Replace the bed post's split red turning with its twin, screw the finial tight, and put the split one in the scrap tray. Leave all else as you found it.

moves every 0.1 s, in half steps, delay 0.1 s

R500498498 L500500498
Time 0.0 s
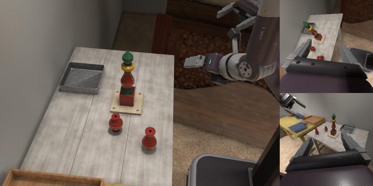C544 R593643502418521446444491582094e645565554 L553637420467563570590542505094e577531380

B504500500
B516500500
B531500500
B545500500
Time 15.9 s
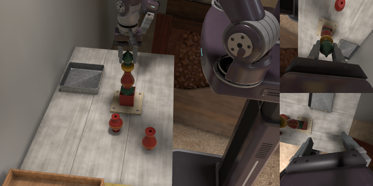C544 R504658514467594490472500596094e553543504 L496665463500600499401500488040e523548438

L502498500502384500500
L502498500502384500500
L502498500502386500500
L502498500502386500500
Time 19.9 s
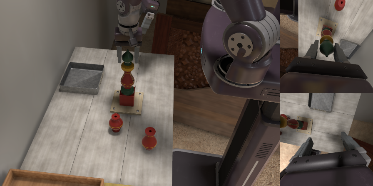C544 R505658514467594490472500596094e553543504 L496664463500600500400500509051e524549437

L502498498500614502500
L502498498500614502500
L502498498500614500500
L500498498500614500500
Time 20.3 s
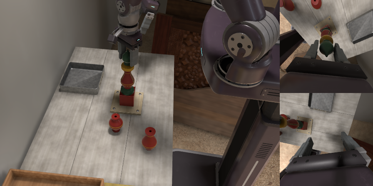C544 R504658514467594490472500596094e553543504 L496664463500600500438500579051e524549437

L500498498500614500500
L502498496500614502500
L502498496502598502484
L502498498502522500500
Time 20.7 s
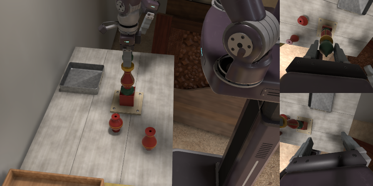C544 R504658514467594490472500596094e553543504 L496664462500600500516500599051e524548437

L500498498500440500500
L500498498500396500500
L500498498500386500492
L500498498502386498500
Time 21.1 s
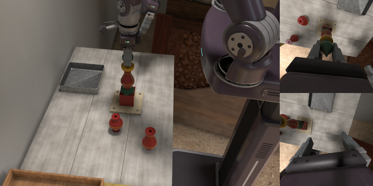C544 R505658514467594490472500596094e553543504 L496664463500600500495500600040e524548437

L500498498502386498500
L500498496500386500500
L502498496500386500500
L502498496500386500500
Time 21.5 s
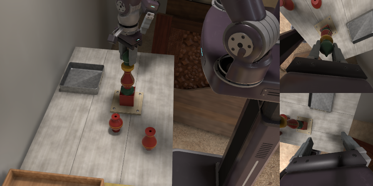C544 R505658514467594490472500596094e553543505 L496664463500600500423500564040e524549437

L502498496500386500500
L502498496500386500500
L502498496500384500500
L502498496502386500500
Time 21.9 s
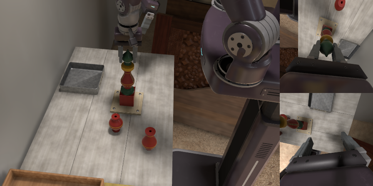C544 R504658514467594490472500596094e553543504 L496664463500600500401500488040e524549437

L504498496502386500500
L504498496502386498500
L504498496500386498500
L504498496502386498500
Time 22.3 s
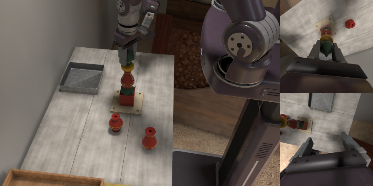C544 R504658514467594490472500596094e554543504 L496664463499600500442499419040e524548437

L504498496502386498500
L504498496502386498500
L504498498502386498500
L504498498502386500500
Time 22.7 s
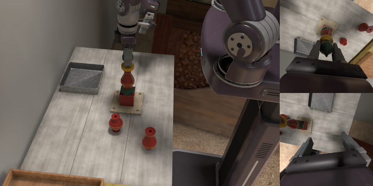C544 R504658514467594490472500596094e554543504 L496664462500600499520499402040e524549437

L504498498502386500500
L504498498502386500500
L504498498502386500500
L504498500502386500500
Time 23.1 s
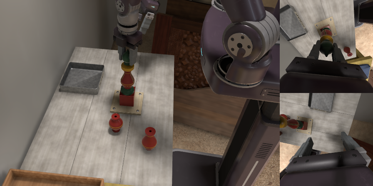C544 R504658514467594490472500596094e554543504 L496664462500600499585499448040e524549437

L504498500502386500500
L504498500502386500500
L502498500500394500500
L502498500500430500500
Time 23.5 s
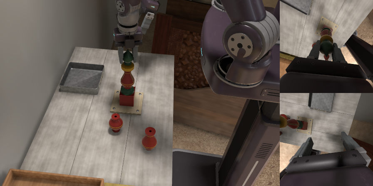C544 R504658514467594490472500596094e554543504 L496664462500600500596500527040e524548436

hold
hold
hold
L502498500500546500511
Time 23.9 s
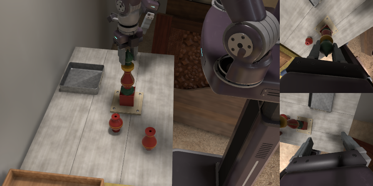C544 R505658514467594490472500596094e553543504 L496664462500600500584500555040e524549437

L502498498500592502500
L502500498500612502500
L502500498500614500500
L502498498500614500500
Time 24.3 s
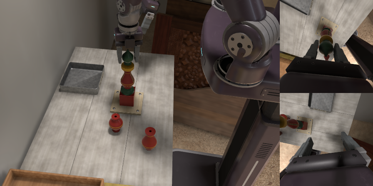C544 R505658514467594490472500596094e553543504 L496664463500600500600500506051e524548437

L500498496500614500500
L502498496500614500500
L502498498500614500500
L502498498500614500500
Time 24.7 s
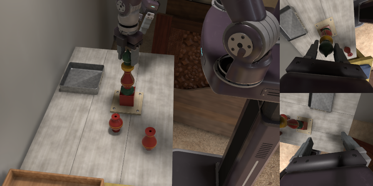C544 R504658514467594490472500596094e553543504 L496664462500600500572500431051e524548436

L500498498500614500500
L502500498500614500500
L502500498500612500500
L502498496500614502500
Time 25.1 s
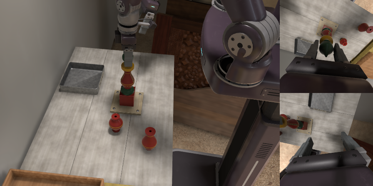C544 R505658514467594490472500596094e553543504 L496664462500600500499500400051e524549436

L502498496500614502500
L502498498500614500500
L502498498500614500500
L500498498500614502500
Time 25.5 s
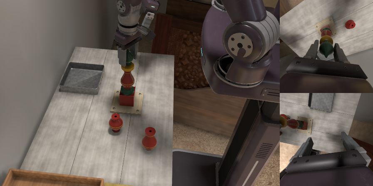C544 R505658514467594490472500596094e553543504 L496664462500600500426500432051e524548436

L502498498500614502500
L502498498500614502500
L502498496498614502500
L502500496498614500500
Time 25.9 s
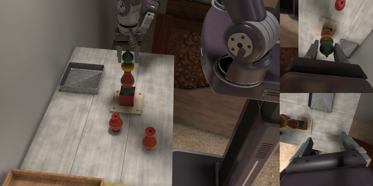C544 R504658514467594490472500596094e553543504 L496664462500600501400500508051e524548436

L500498498500614500500
L500498498500614500500
L502498498500614502500
L502500498500614502500
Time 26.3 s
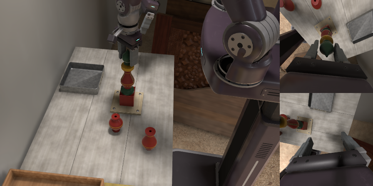C544 R504658514467594490472500596094e553543504 L496664462500600500439500579051e524549436

L502498498500614500500
L502498498500614500500
L500498498500598500484
L500498496500522500500
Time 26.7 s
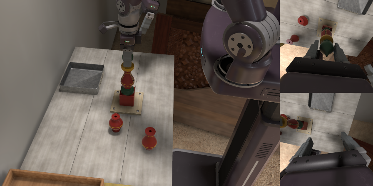C544 R505658514467594490472500596094e553543504 L496664462500600500516500599051e524549436

L502498498502438500500
L502498496502394500500
L502498496500386500500
L502498496500384500492
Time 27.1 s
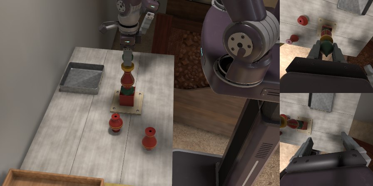C544 R505658514467594490472500596094e553543504 L496664463500600500495500600040e524549436

L502498496502384500500
L503498494502386500500
L503498494502386498500
L503498494502386500500
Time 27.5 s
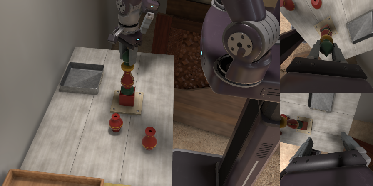C544 R504658514467594490472500596094e554543504 L496664463500600500423500564040e525549436

L503498494500386500500
L503498494500386500500
L505498494500386500500
L505498494500386500500
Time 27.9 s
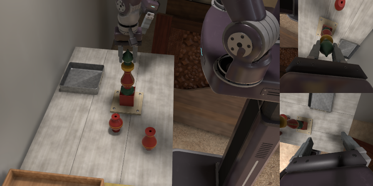C544 R504658514467594490472500596094e554543504 L496664463500600500401500488040e524549436

L505498494500386498500
L505498494502384498500
L505498494502386498500
L507498495500386498500
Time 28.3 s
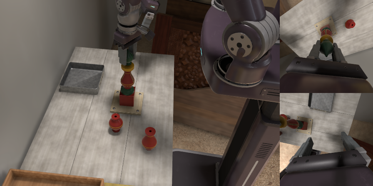C544 R504658514467594490472500596094e554543504 L496664463500600500442500419040e525549436

L507498495502386498500
L507498495502386498500
L506498497502386498500
L506498497502386498500
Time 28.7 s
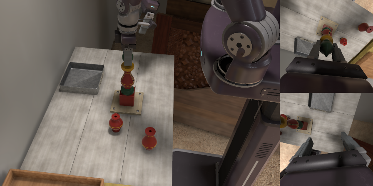C544 R504658514467594490472500596094e554543504 L495664462499600500520500402040e525548436

L506498497502386498500
L506498497502386500500
L504498496502386500500
L504498496502384500500
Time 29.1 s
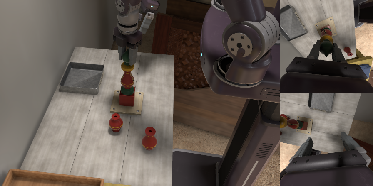C544 R504658514467594490472500596094e554543504 L496664462500600500585500448040e524549436

L504498498502386500500
L504498498502386500500
L504498498500394500500
L504498498500430500500
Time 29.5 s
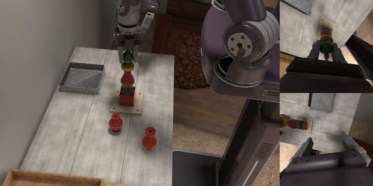C544 R504658514467594490472500596094e554543504 L496664462500600500596500527040e524548436

L502498498500472500500
hold
hold
L502498496500546500510
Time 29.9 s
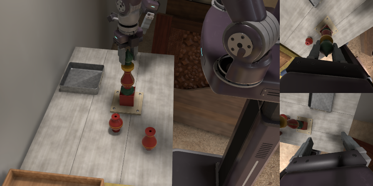C544 R504658514467594490472500596094e554543504 L496664462500600500584500555040e525548436

L502498496500592500500
L502498498500612500500
L502498500500614500500
L502498498500614502500
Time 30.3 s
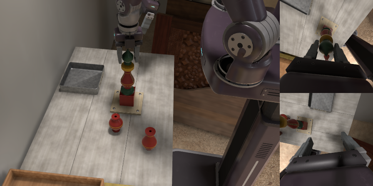C544 R505658514467594490472500596094e553543504 L496664462500600500600500506050e525548436

L500498498500614502500
L502498498500614500500
L502498498500614500500
L500498498500614500500
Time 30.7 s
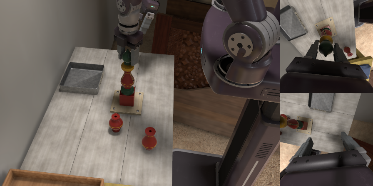C544 R505658514467594490472500596094e553543504 L496664462500600500573500431050e525548436

L500500498500612500500
L502500498500614500500
L502498498500614502500
L502498498500614502500
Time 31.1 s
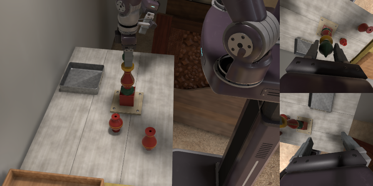C544 R504658514467594490472500596094e553543504 L496664462500600500499500400050e524549436

L502498496500614500500
L502498496498614500500
L500498498500614502500
L502498498500614502500
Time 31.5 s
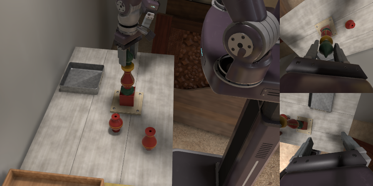C544 R505658514467594490472500596094e553543504 L496664462500600500426500433050e525548436

L502498498500614500500
L502498498498614500500
L500500498500614502500
L502500498500612502500
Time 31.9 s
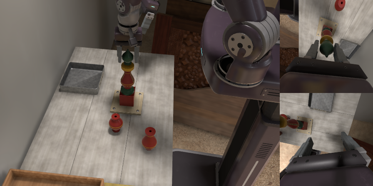C544 R505658514467594490472500596094e553543504 L496664462500600500400500509050e525549436

L502498498500614500500
L502498498500614500500
L502498496500614502500
L502498496500614502500
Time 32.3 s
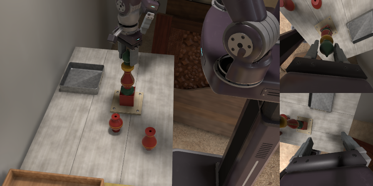C544 R505658514467594490472500596094e553543504 L496664462500600500438500579050e525549436

L502498498500614500500
L500498498500612500500
L500498498500598502485
L502498498500524500500
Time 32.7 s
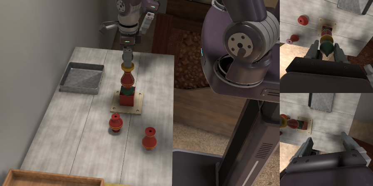C544 R505658514467594490472500596094e553543504 L496664462500600500515500599050e525549436

L502500496500440500500
L502500496500394500500
L502500496500386500492
L502500496502386498500
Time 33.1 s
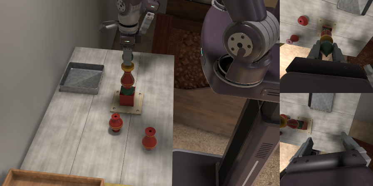C544 R505658514467594490472500596094e553543504 L496664463500600500495500600040e525549436

L502498496502386498500
L503498494500384500500
L503498494500386500500
L503498494500386500500
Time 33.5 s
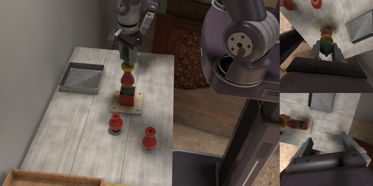C544 R504658514467594490472500596094e553543504 L496664463500600500423500564040e525549436

L503498494500386500500
L505498494500386500500
L505498494502386500500
L505498494502386498500
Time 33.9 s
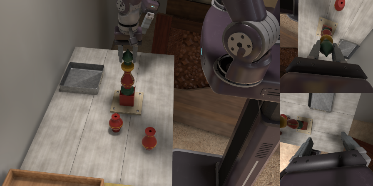C544 R504658514467594490472500596094e554543504 L496664463500600500401500487040e525549436

L505500494500386498500
L505500494500386498500
L505500494502386498500
L505498494502386498500
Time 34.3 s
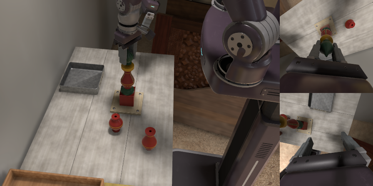C544 R505658514467594490472500596094e554543504 L496664463499600500442499419040e525548436

L505498494502386498500
L504498496502386498500
L504498496502386498490
L504498496502386500500
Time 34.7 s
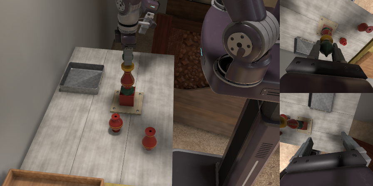C544 R504658514467594490472500596094e554543504 L496664462500600499520499402040e525549436

L504498496502386500500
L504496496502386500500
L504496496502386500500
L504496496502386500500
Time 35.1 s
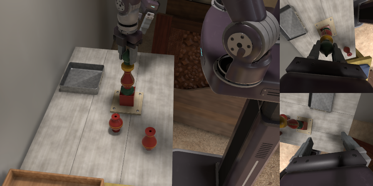C544 R504658514467594490472500596094e554543504 L496664462500600499586499448040e525549436

L504494496502386500500
L502496496500386500500
L502496496500394500500
L502498498500432500500
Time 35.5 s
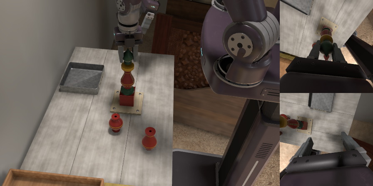C544 R505658514467594490472500596094e554543504 L496663462500600500596500527040e525548435

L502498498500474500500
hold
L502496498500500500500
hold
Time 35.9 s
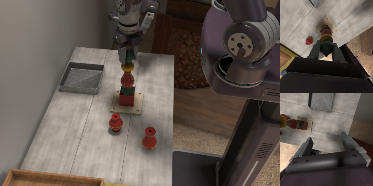C544 R505658514467594490472500596094e553543504 L496663462500600500584500555040e525548436

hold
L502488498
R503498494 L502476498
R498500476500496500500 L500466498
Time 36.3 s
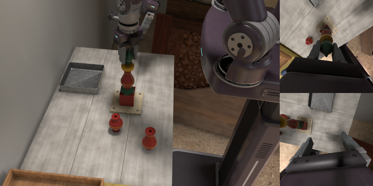C544 R504658514467594490472500596094e553543504 L496662462500600500584500555040e525547435

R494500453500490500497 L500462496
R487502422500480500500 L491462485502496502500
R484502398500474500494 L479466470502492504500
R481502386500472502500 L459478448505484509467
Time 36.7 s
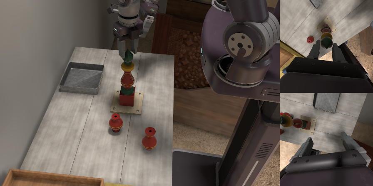C544 R503659505468594488465500594094e552543500 L495655461499600501583500556033e527542433

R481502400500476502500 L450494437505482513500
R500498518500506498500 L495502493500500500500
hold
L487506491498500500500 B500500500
